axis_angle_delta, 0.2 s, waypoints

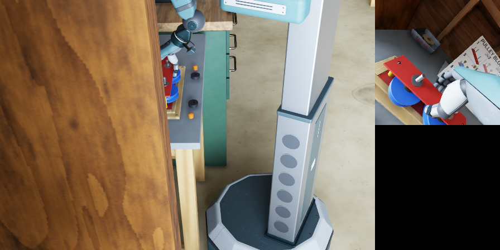R 387 126 941, 3 -7 -100, 90 43 0, 45, tips 15 16 125, 24 75 126, 6 75 125. Base. Camera -408 1299 1847, 40 -66 -63, -87 -48 -6

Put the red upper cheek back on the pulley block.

position: -0.1 0.0 -0.3; gripper: 3.0; thumb: 0.1 1.9 -0.3; index: -0.1 -0.9 -0.1; middle: 0.0 -0.9 -0.2
base: 0.0 0.0 0.0
